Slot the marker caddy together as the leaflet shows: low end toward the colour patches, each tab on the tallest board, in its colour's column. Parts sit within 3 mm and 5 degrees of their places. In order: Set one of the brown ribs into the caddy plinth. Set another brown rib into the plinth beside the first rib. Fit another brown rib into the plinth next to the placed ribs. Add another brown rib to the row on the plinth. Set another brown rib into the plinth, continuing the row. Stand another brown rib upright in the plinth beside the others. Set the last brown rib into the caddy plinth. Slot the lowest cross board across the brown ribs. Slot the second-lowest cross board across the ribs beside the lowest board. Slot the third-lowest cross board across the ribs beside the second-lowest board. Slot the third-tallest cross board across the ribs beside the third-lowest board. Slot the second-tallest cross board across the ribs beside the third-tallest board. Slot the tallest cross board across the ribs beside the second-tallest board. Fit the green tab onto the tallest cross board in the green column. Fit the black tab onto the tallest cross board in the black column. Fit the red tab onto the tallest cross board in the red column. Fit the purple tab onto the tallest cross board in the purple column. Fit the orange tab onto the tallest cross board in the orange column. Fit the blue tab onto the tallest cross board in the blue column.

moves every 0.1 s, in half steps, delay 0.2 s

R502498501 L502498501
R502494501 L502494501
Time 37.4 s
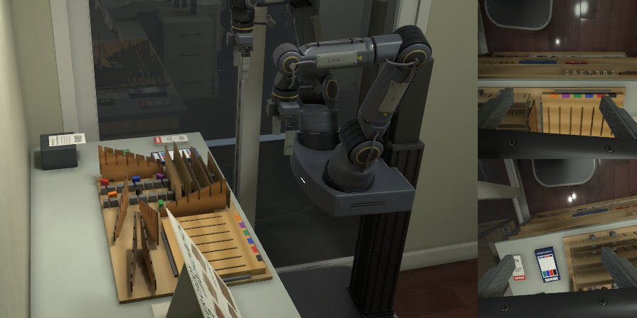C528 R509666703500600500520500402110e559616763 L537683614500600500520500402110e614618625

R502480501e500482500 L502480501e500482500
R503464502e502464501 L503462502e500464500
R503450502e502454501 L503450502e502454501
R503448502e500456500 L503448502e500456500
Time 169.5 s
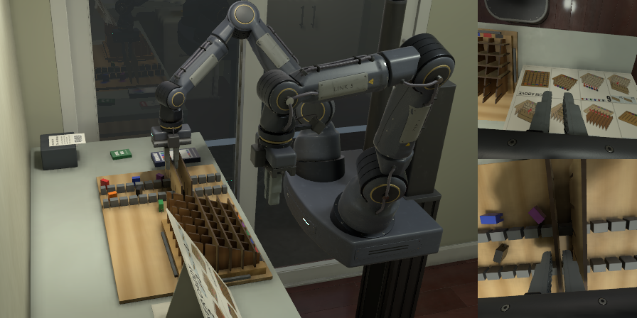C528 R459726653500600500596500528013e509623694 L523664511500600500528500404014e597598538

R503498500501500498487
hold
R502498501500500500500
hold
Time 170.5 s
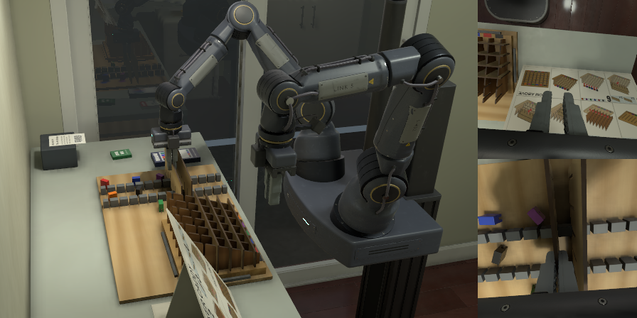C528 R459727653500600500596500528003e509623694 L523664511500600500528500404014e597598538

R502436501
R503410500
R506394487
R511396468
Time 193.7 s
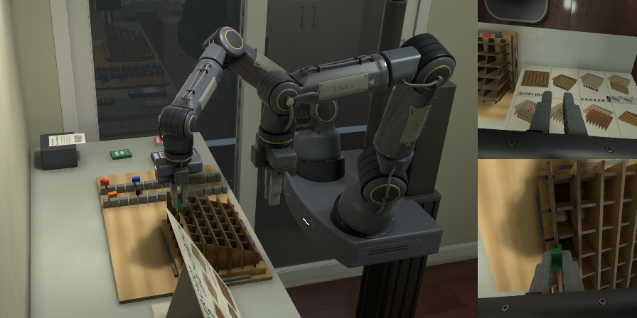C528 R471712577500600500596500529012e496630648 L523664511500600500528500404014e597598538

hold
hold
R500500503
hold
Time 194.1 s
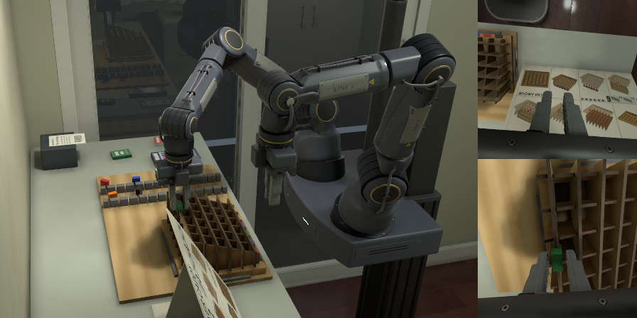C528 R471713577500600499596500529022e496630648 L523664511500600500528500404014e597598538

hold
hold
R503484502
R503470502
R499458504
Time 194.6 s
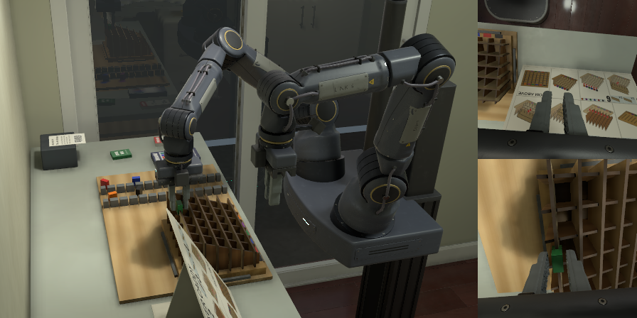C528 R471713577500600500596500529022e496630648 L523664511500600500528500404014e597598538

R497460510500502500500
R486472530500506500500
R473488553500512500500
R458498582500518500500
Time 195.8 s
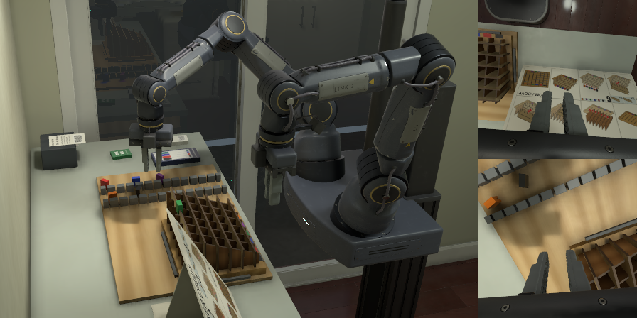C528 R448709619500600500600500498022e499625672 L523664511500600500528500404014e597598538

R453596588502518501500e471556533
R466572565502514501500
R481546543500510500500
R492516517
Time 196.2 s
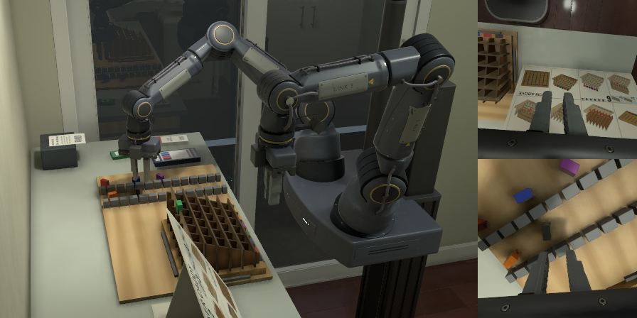C528 R437730639501600500599499483022e494635680 L523664511500600500528500404014e597598538

R501504506
hold
R502498501
R502502501
R503514500
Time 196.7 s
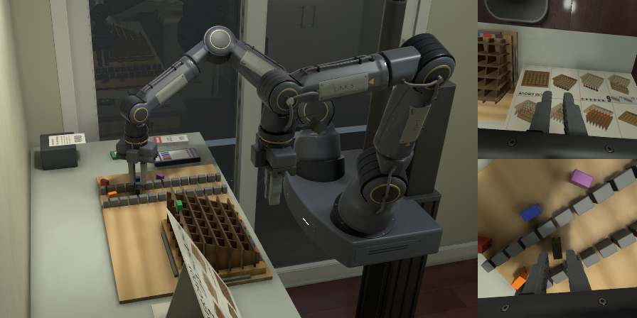C528 R435734642501600500598499480022e492639683 L523664511500600500528500404014e597598538

R503526500502498501500
R503534500
R502530501500498500500
R502518501
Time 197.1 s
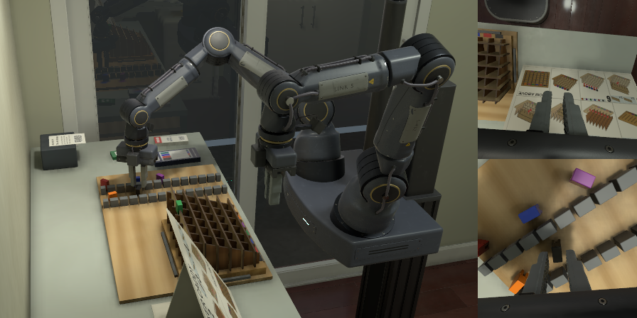C528 R435737642500600500598500481022e491640682 L523664511500600500528500404014e597598538

hold
hold
R503498500499500502478
hold
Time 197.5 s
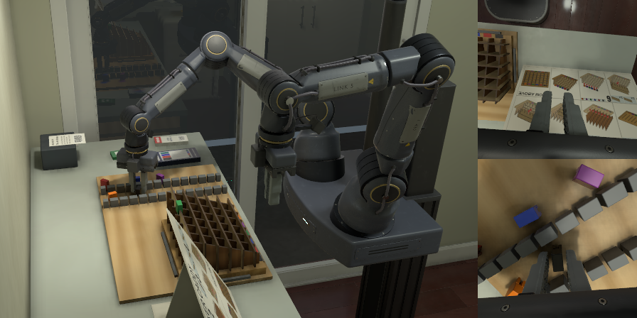C528 R435741643500600500598500482022e490642682 L523664511500600500528500404014e597598538

R502498501500500500500
hold
hold
hold
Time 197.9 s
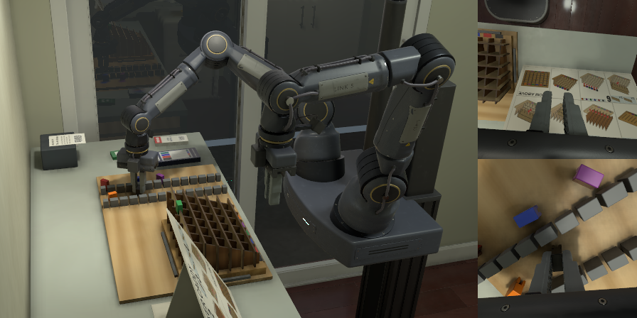C528 R435741642500600500598500482012e490642682 L523664511500600500528500404014e597598538

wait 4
R503500500
hold
R501498498
hold
hold
R503484500
R504466498
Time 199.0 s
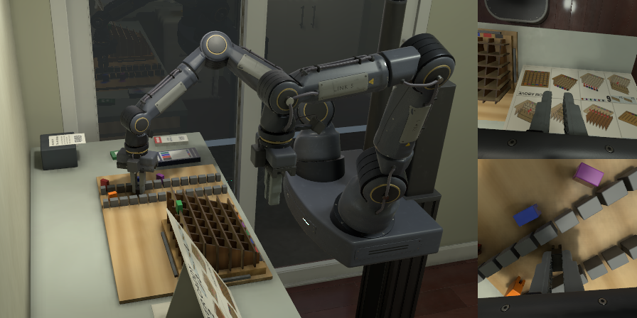C528 R435741642500600500598500482012e490642682 L523664511500600500528500404014e597598538

R507436488500498500500
R515410471500494500500
R528388443500492500500
R541384420500488500500
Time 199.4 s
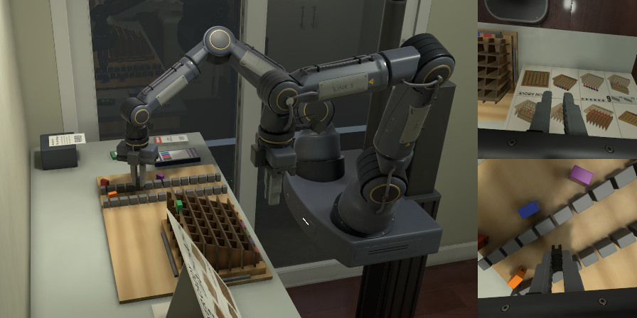C528 R437729639500600500599500484012e494636681 L523664511500600500528500404014e597598538

R550388399500486500500
R555404390500484500500e515468453
R554436387501484498500e503486448
R554464387500482500500
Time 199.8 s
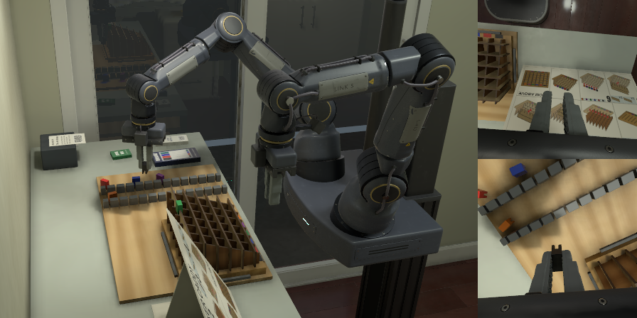C528 R445708623500600500600500491012e498627676 L523664511500600500528500404014e597598538

R556484386500482500500
R556496388500484500500
R554500387498484499500
R556500386498484499500
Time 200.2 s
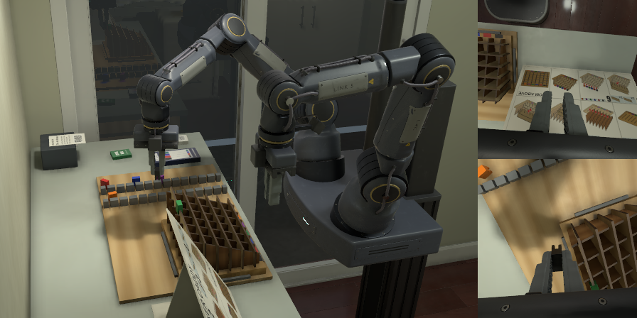C528 R456701598500600501600500504012e499624664 L523664511500600500528500404014e597598538

R556498386499484502500
R556498386499482502500e503524416
R553498392499484502500e505530417
R554500394498484499500
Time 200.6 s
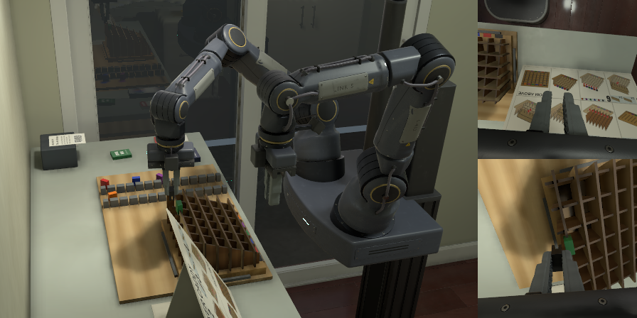C528 R468702574500600500599500516012e498627647 L523664511500600500528500404014e597598538

R543508414498486499500
R534516432500490500500
R520524462499494502500
R510526485
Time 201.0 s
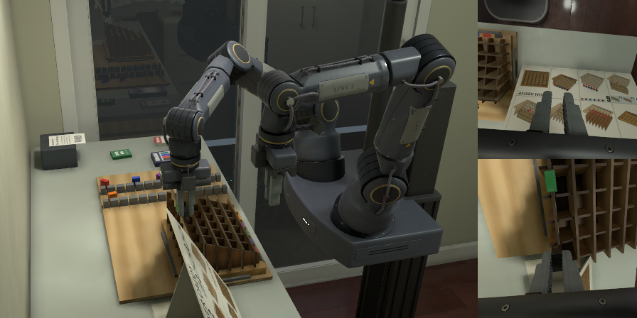C528 R478703553501600500596499527012e501633629 L523664511500600500528500404014e597598538

R503518500
R502506501
hold
hold
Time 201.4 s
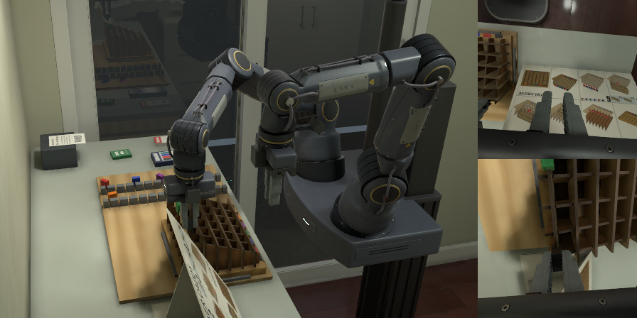C528 R479707549500600500596500528012e501636624 L523664511500600500528500404014e597598538

hold
hold
R501498506
hold
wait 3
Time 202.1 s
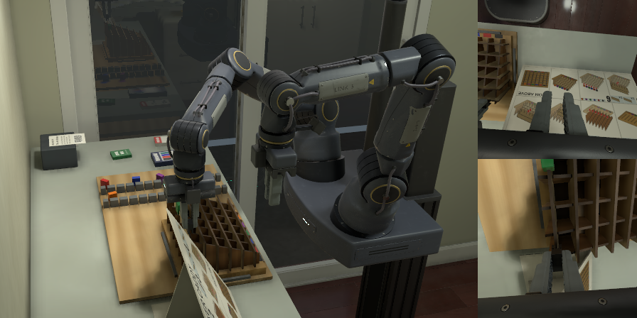C528 R479707550500600500596500528012e501636624 L523664511500600500528500404014e597598538

R500502503
R499506504
R501508506
R502508504
R500508503
R500510503
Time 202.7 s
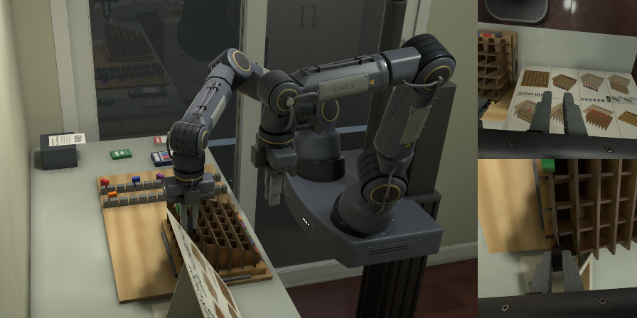C528 R479709550500600500596500528012e501637624 L523664511500600500528500404014e597598538

R500510503
R502508501
R503508502
R502508504500498500510
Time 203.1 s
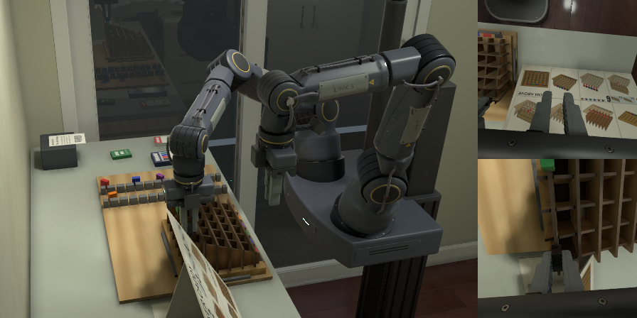C528 R479711550500600500596500528012e500637624 L523664511500600500528500404014e597598538

hold
R500504503
hold
hold
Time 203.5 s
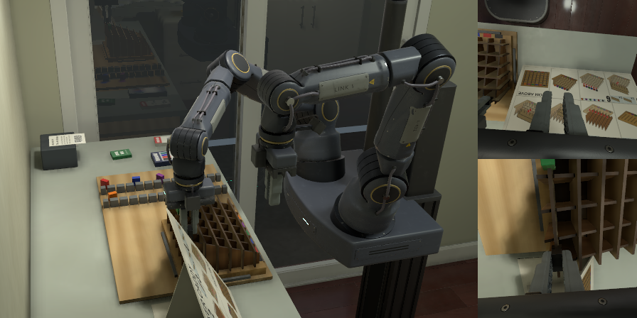C528 R479712550500600500596500529019e500638624 L523664511500600500528500404014e597598538

hold
hold
R502484504
R502470504
R500458503
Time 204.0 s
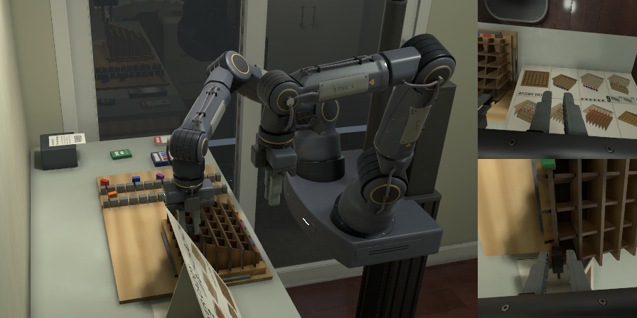C528 R479713550500600500596500529022e500638624 L523664511500600500528500404014e597598538

R499458504
R489472520500496500500
R475488541500492500500
R456498567500486500500
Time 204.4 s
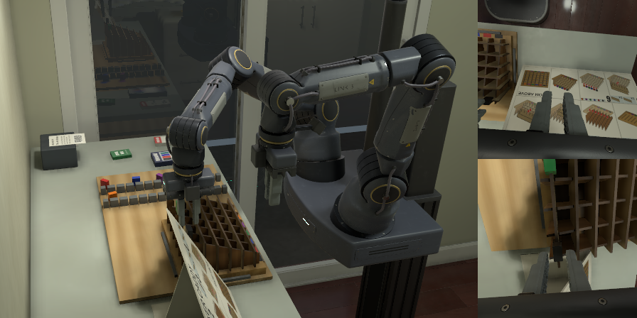C528 R479705550500600500596500530022e502636625 L523664511500600500528500404014e597598538

R443498587500482500500
R434500598500478500500e472496577
R432498602500478500500e473502578
R432498604500476500500
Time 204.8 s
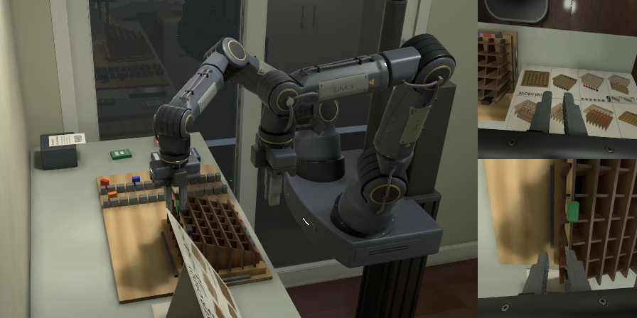C528 R468704565500600500592500540022e498633635 L523664511500600500528500404014e597598538

R432500604500476500500
R431498606502478501500
R429498605502478501500
R430498603500476500500
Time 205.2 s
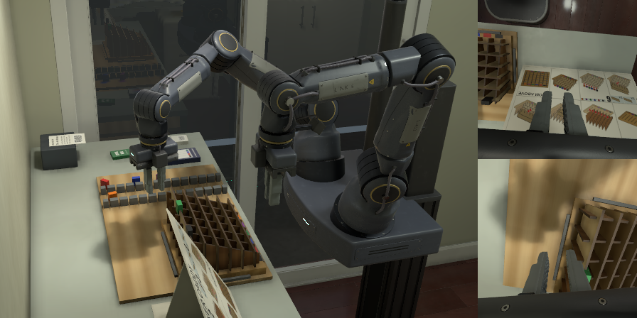C528 R451704589500600500582500557022e493633655 L523664511500600500528500404014e597598538

R429500605500476500500
R428498606499476502500
R432502602499478502500e488526544
R432514604502478501500e484536539
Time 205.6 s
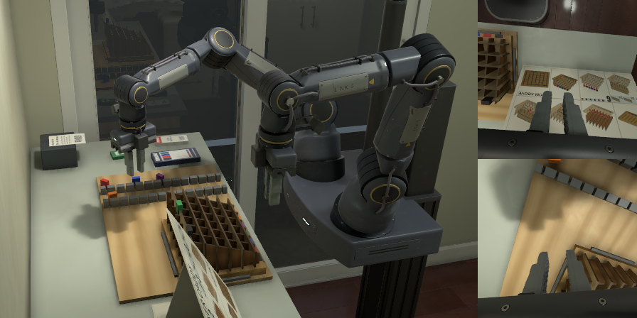C528 R438704609500600500573500569022e492635664 L523664511500600500528500404014e597598538

R429534605502476501500
R432562602500476500500
R432588602500476500500
R435602597500478500500
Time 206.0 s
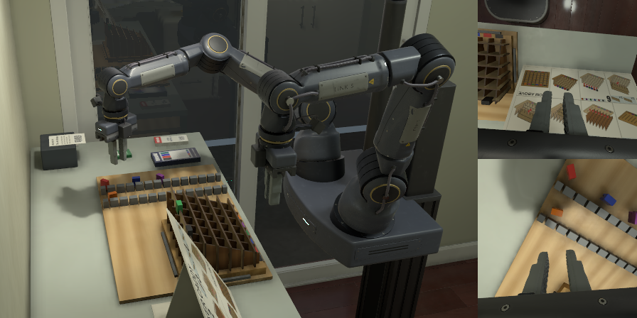C528 R423709630500600500560500580022e489641672 L523664511500600500528500404014e597598538

R444596583500482503500
R459574564500486503500
R474544538500490503500
R490518515
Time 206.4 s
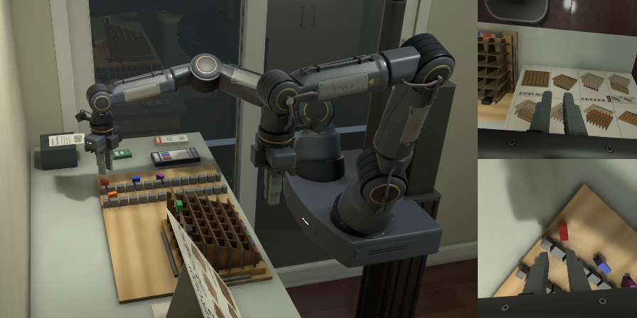C528 R410730649501600500548500588022e483658675 L523664511500600500528500404014e597598538

R499506504
hold
hold
hold
hold
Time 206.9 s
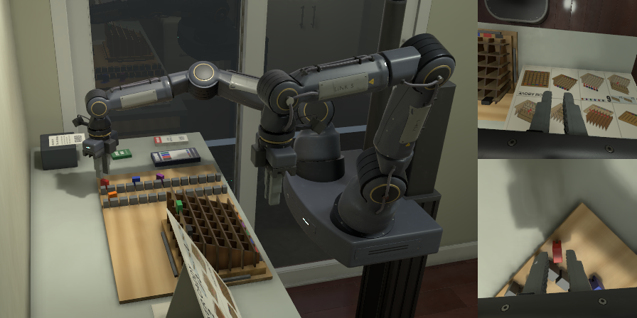C528 R407734653500600500545500589022e482663675 L523664511500600500528500404014e597598538

R502496497
R501496496
hold
hold
R503498500
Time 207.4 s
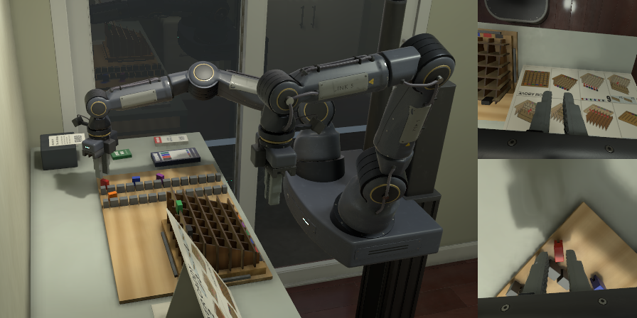C528 R407734652500600500545500589022e482663674 L523664511500600500528500404014e597598538

hold
R503504500
R504518501
R504530501
R504534501
R504528501
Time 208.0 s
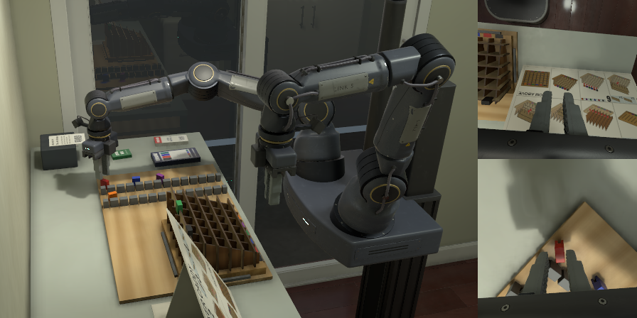C528 R407736652500600500545500589022e482665674 L523664511500600500528500404014e597598538

R503514502
hold
hold
R503498500501500498478
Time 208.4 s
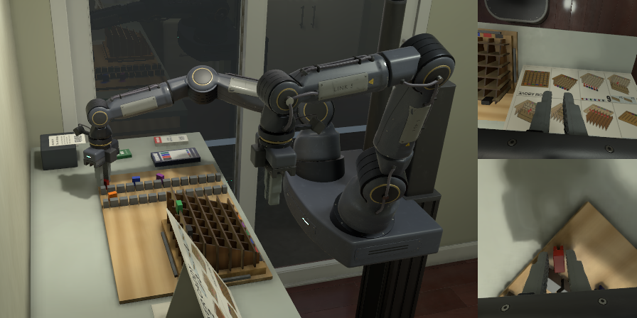C528 R407741652500600500545500589022e481667674 L523664511500600500528500404014e597598538

hold
hold
hold
hold
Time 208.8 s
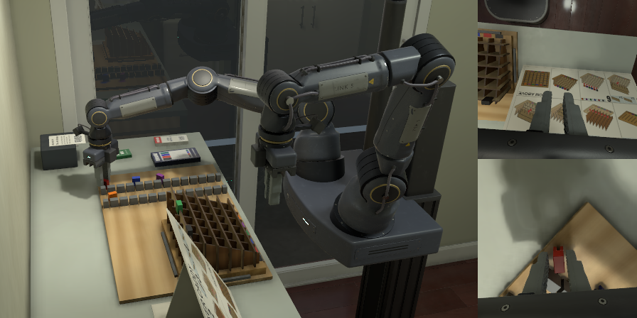C528 R407741652501600500545499589014e481667673 L523664511500600500528500404014e597598538

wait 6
R503498502
hold
hold
hold
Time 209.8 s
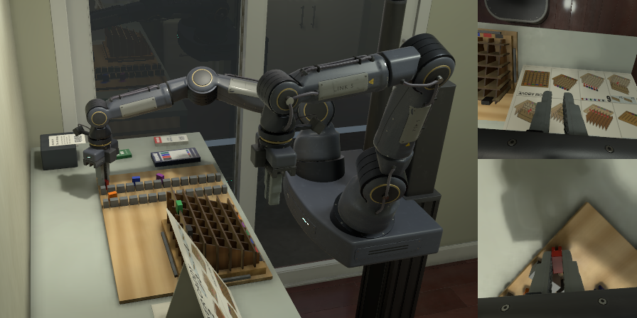C528 R407741652500600500545499589012e481667674 L523664511500600500528500404014e597598538

R503484500
R503466500
R508436493499502502500
R515410481499506502500
R534388458500510500500e517430504
